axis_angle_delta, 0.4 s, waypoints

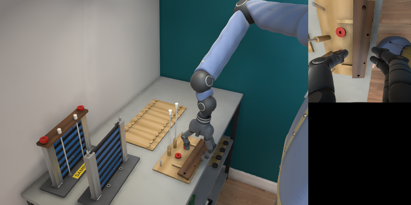R 507 -287 67, 11 0 -99, -99 4 -11, 65, tips 0 -44 177, 15 43 178, -15 43 178. Base. Camera 218 637 907, 41 -75 -52, -88 -47 -2

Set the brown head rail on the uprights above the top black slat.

position: 0.1 0.1 -3.4; rotation: -0.09 -0.85 -0.51 0.1; gripper: 6.4; thumb: 0.0 0.0 0.0; index: 0.0 0.0 0.0; middle: 0.0 0.0 0.0
base: 0.0 0.0 0.0
